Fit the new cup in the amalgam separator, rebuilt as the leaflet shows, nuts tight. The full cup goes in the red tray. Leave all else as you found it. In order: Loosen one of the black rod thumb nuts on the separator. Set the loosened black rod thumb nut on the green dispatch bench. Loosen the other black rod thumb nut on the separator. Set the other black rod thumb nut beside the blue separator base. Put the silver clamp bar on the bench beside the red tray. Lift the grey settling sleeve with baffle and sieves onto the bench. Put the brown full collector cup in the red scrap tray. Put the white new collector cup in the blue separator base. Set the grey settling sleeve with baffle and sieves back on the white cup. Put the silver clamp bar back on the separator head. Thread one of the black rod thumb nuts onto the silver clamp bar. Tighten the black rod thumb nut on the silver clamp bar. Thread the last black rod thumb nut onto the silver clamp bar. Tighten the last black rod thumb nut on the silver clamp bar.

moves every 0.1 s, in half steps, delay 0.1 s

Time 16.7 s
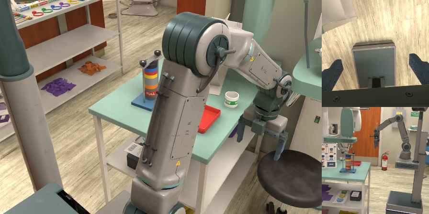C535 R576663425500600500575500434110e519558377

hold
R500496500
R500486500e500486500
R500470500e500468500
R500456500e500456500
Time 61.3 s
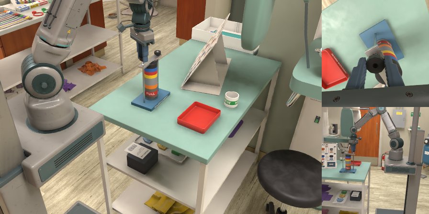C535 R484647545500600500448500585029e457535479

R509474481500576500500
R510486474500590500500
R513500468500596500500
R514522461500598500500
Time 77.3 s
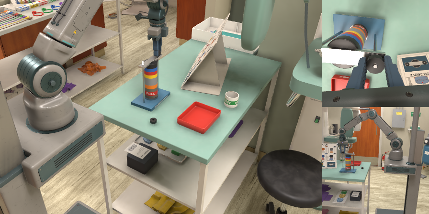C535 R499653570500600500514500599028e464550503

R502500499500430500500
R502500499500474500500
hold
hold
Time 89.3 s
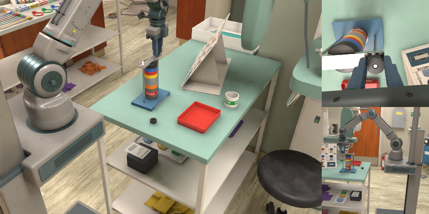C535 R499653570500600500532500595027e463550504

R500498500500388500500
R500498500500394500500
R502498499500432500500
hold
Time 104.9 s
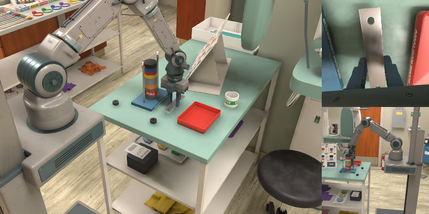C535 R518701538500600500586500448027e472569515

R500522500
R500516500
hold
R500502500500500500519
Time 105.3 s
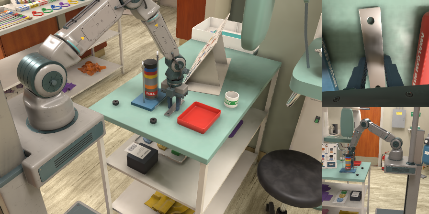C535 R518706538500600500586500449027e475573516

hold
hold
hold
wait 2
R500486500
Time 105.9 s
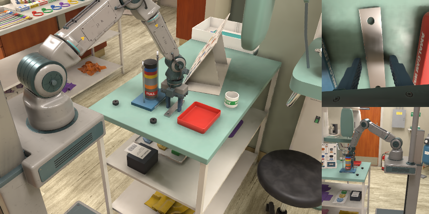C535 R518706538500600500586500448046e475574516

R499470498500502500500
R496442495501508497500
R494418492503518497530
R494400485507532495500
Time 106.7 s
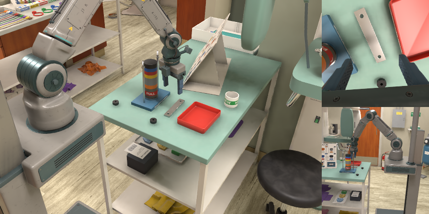C535 R516675534507600505563500422076e461552508

R467402495506550489500
R454412509504548485500
R441418519504548485500
R428428529504546483500
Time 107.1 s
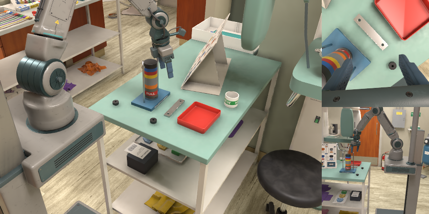C535 R506652534520598506527500404076e435536502

R420440537503542481500e396474486
R416454543501538482500e406484488
R418464546499536483500e408496503
R420482552498538479500e394518532
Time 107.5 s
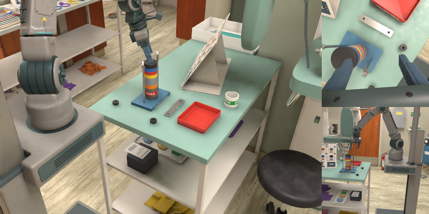C535 R489641542533594500498500400076e414532499

R422502557497538473500
R438530559495538467500
R457554558491536465500
R478576551487532464500
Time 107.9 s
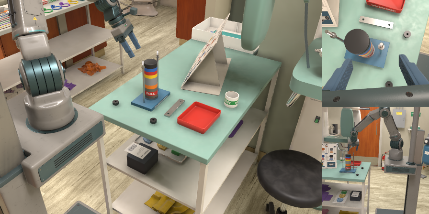C535 R475646553551584484471500404076e389547516

R493588544488526466500
R506596539487522469500
R514598533487520471500
R518594527486516473500
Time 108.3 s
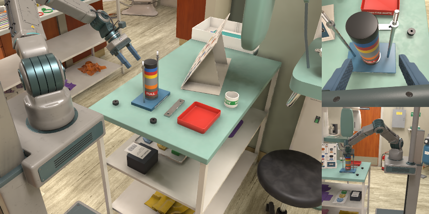C535 R475666562565568466454500411076e378580536

R518584523488512477500
R515562515491508484500
R511540510494504492500
R506518504498502496500
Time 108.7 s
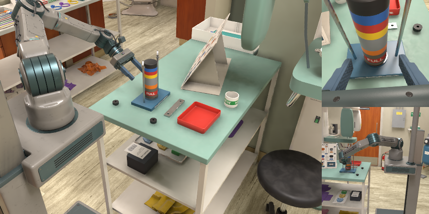C535 R478680566571556457448500414076e379602543

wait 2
R500500500
hold
R505502496
R512504493
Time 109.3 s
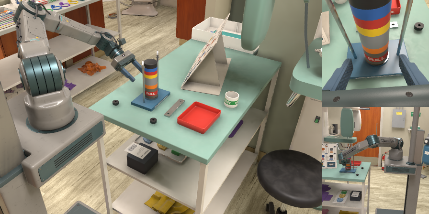C535 R479680566571556457448500415076e379603544

R523506483
R534510477
R541512474
R543514473
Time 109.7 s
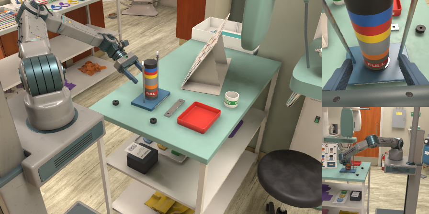C535 R484682562571556457448500415076e382604545

R539514474
R531510480
R522506486
R515504489
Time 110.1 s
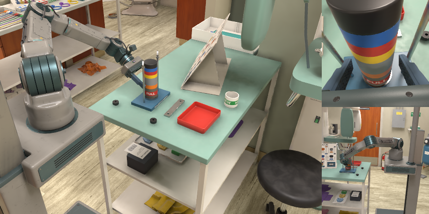C535 R492685558571556457448500415076e386605547

R510504493
hold
hold
R498500501500500500469
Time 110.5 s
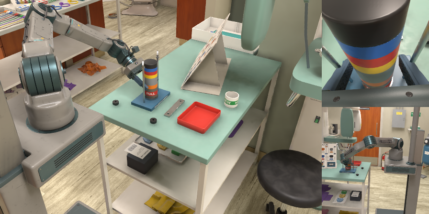C535 R494685557571556457448500415076e387605547

hold
R500500500
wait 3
R500496500
R500492500
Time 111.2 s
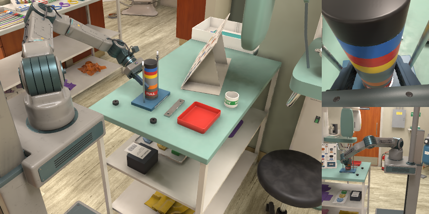C535 R494685557571556457448500415059e387605547

R500486500
R500482500
R500484500
R500486500
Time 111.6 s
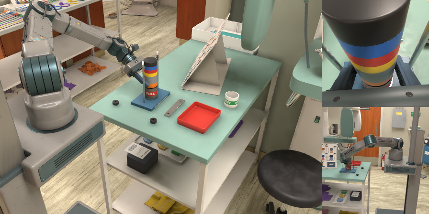C535 R494682557571556457448500415059e387603546

hold
hold
hold
R493498503
R482496510
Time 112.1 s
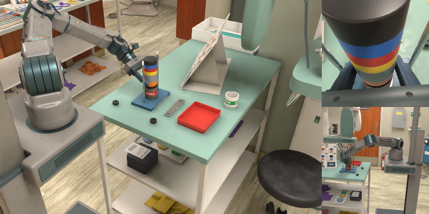C535 R494682557571556457448500415059e386602546

R466494521
R451492532
R439492541
R436492545499496498500
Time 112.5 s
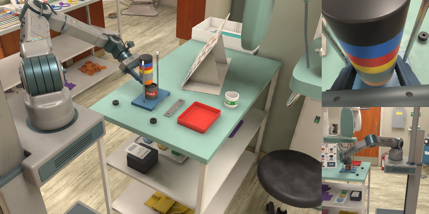C535 R485680562571556457448500415059e381602544

R455500556499486498500
R478508566500474500500
R507518573498462501500
R526524576500454500500
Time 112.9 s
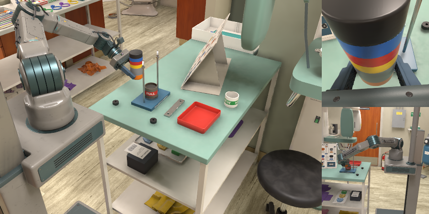C535 R477681575576556467460500408059e377605543

R535528576500452500500
R537528576500450500500
R539526575501448502500
R536526574503450501500
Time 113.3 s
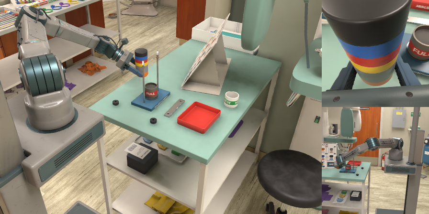C535 R483687589583555490489499401059e379608544

R533526566502454499500
R527530558500460500500
R519534540500472500500
R513540520502484499500
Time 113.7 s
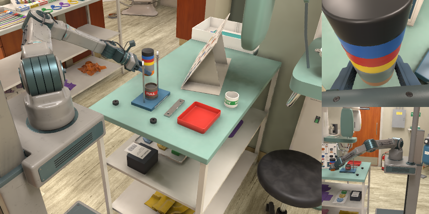C535 R490693604580556520524499403059e386614547

R504538509502492499500
R501530502
R502522499
R502516499
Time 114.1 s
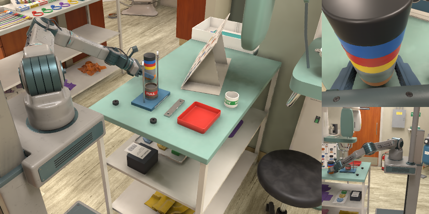C535 R491701606580556524529500404059e386621547

hold
R499506498500500500523
hold
hold
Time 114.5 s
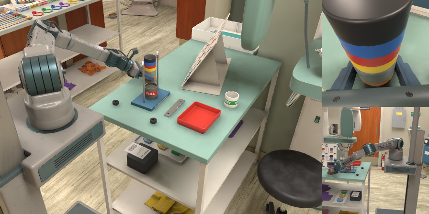C535 R492703606580556524529500404081e387622547

hold
hold
hold
R489496496
R473490492
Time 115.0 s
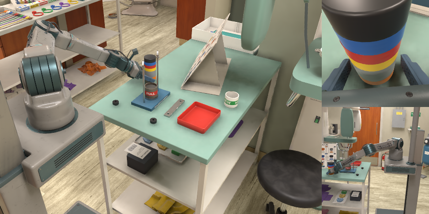C535 R491703606580556524529500404082e386622547

R448484485
R430478478498502501500
R425478473498514505500
R436482467498528512494
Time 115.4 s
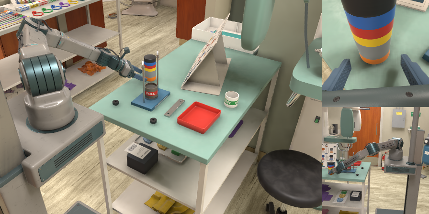C535 R478699602580557521526500403082e375616543

R460484458498538516500
R486478447498544520500
R507468430499548522500
R521458413501548522500
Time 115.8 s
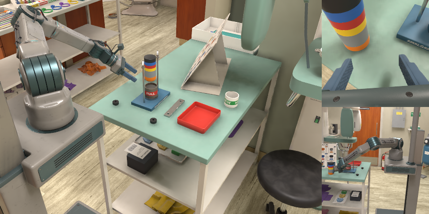C535 R473694591574567497496500400076e379602543

R527458406502548519500
R530462407504548514500
R527474416502548510500
R524484429501542508500e545468503
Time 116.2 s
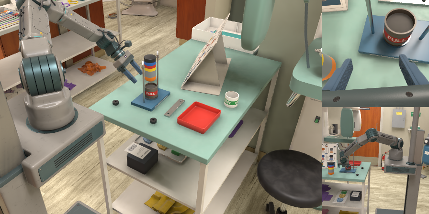C535 R479686572562575476463500407076e387589543

R517492449502532504500
R511496469501520502500
R505498487
hold
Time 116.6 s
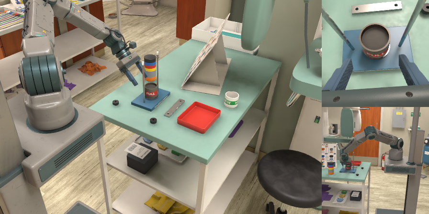C535 R481685564555576467448500414076e392586544

R502500499500502500500
R500500500
hold
hold
R505504496
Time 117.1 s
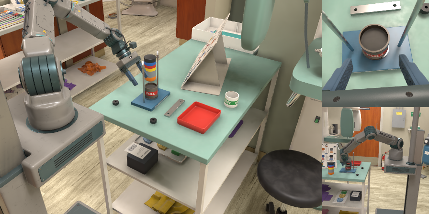C535 R481685564555576466448500415076e392587544

R510508493
R520516487
R529522481
R534526479
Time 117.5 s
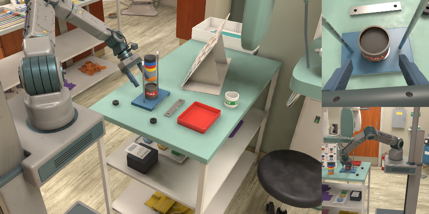C535 R484688562555576466448500415076e395588545

R534528479
R529526481
R523520483
R518514490
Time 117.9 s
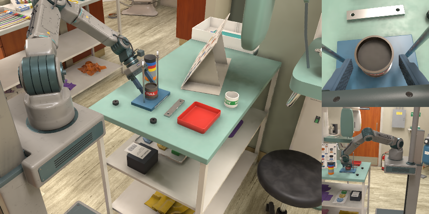C535 R491693559555576466448500415076e399591547

R512510493
hold
hold
R500500500
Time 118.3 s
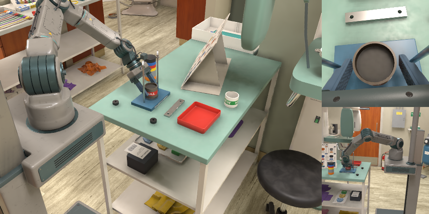C535 R493695557555576466448500415076e401592548

R500500500500498500469
hold
hold
hold
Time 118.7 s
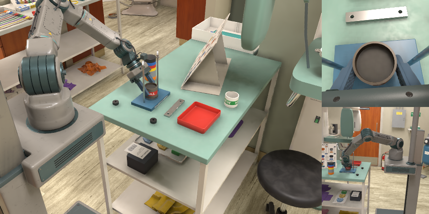C535 R493695557555576467448500414059e401592547

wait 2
R502490499
R500480500
R489470505
R476468515500502500500
R457464527
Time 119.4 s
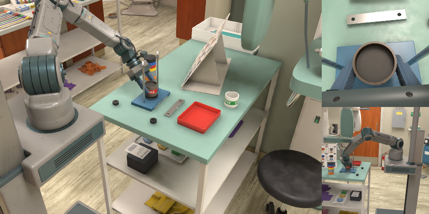C535 R492691558555577467448500414059e399589546

R444460537
R447444534500496500500
R462430527500494500500
R485410515500492500500
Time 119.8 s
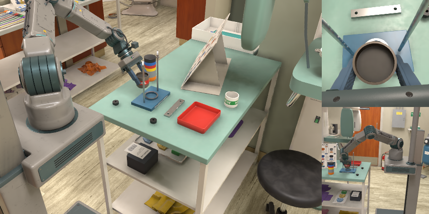C535 R481681564555577468449500414059e391582542

R502396506500488500500
R511390500500486500500
R516392497500486500500
R528396488497486499500
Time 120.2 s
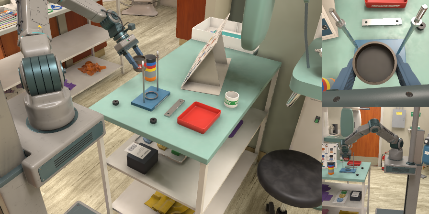C535 R482659566558577473457500410059e390566533

R539404474497484499500
R555424455500482500500
R568446440500480500500
R577470430500480500500
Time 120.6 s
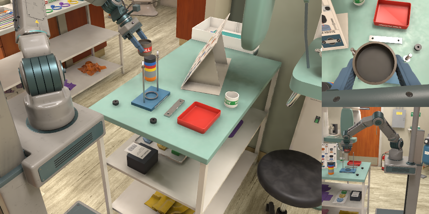C535 R491641559561577480469500405059e395552523

R578492427500482500500
R577508426499484498500
R575520426499486498500
R574532429500484500500
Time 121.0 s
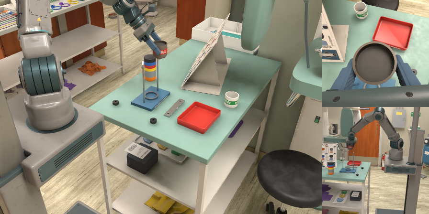C535 R508640544563576488482500402059e406546519

R573540432500484500500
R569552438500484500500
R566562446500482500500
R562572452500482500500
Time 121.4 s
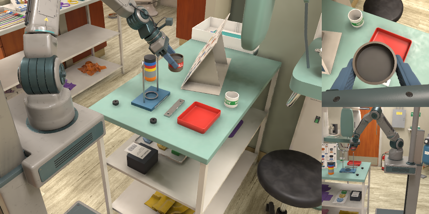C535 R523650530564576495493499400059e424547520

R558580458501482502500
R550588465501482502500
R546590471502482499500
R537586480500484500500e577564521
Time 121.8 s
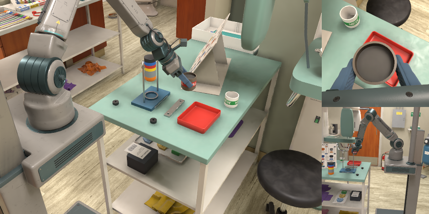C535 R535667522564577504507500400059e445556523

R529576487500486500500e563560519
R518554492500490500500e543546514
R510534493500494500500e525530509
R504514498e512514503
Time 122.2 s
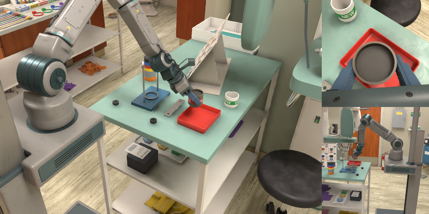C535 R541681519564576510516499401059e454566526

Re506504498
hold
R500500500
hold
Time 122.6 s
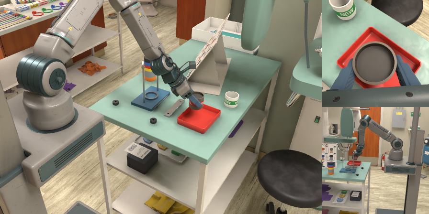C535 R542682519564577510516500401059e455566526

R504506500
R510514498e509516507
R517528499e519530509
R522538499e524540511
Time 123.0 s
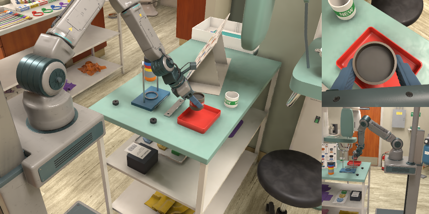C535 R543685519564577510516499401059e457569527

R517546499e523546514
R508548499e518548516
R502540499e511540515
R500528500e507530510
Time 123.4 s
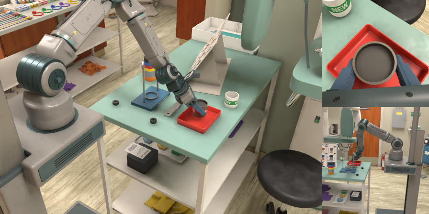C535 R546695519564577510516499401059e461579530

R500520500e503520507
R498516501e504516505
Re502508504
R498504501501500502521
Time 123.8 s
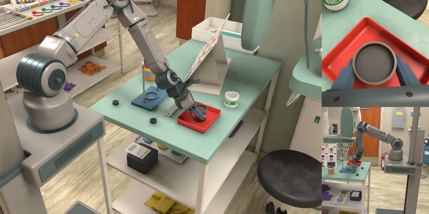C535 R546698519564576510516500401059e462582531

hold
hold
hold
hold
hold
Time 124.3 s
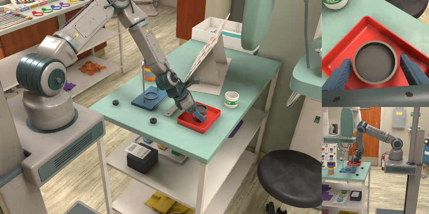C535 R546699519563577510516500401080e462582531

R497488499
R492474497
R485454496
R482442499
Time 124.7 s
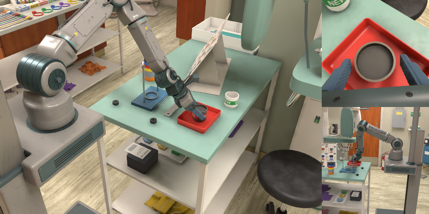C535 R544694519563577510516500401080e460576529

R495446509500498500500
R513464520500496500504
R543486538500494500500e515498489
R565500555500492500500
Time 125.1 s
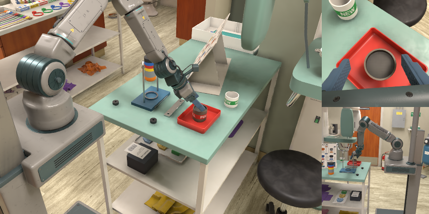C535 R547685523563577512519500402084e459570526

R578510565500490500500
R583514567500488500500
R579514562500490500500
R570512557500490500500
